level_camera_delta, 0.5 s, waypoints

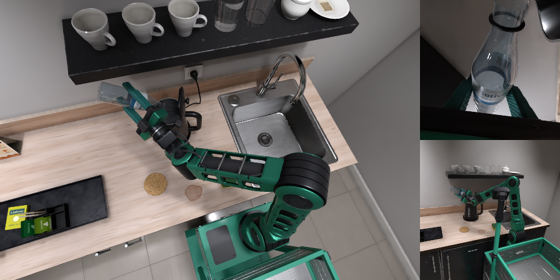R -232 654 425, -70 -14 70, -47 83 -30, 59. Camera 970, 9 92 37, 100 -10 0

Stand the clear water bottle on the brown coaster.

R479542489508500454495
